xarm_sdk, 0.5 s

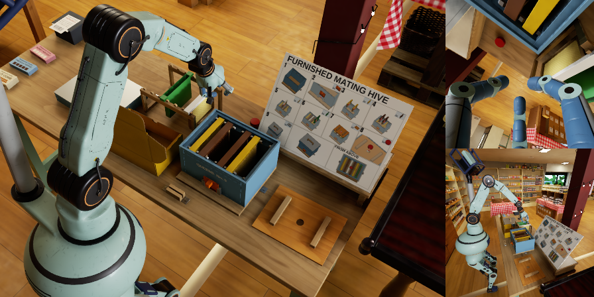R 548 30 227, 43 1 -90, -15 99 -6, 28, tips 0 -25 146, 18 10 146, -18 10 146. Base. Camera -295 -681 1284, 48 40 -78, 64 -77 0
arm.set_servo_cartesian([547.8, 29.7, 226.7, -176.2, 25.2, -169.8])
arm.set_gripper_position(170)
arm.move_thumb(0.0, -25.4, 146.0)
arm.move_index(17.6, 10.4, 145.7)
arm.move_middle(-17.9, 10.4, 145.8)
base.move(0.0, 0.0, 0.0)

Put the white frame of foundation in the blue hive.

arm.set_servo_cartesian([554.0, 118.6, 188.1, -179.8, 6.0, -170.6])
arm.set_gripper_position(198)
arm.move_thumb(0.0, -24.9, 146.7)
arm.move_index(21.6, 11.9, 146.9)
arm.move_middle(-21.2, 12.6, 147.0)
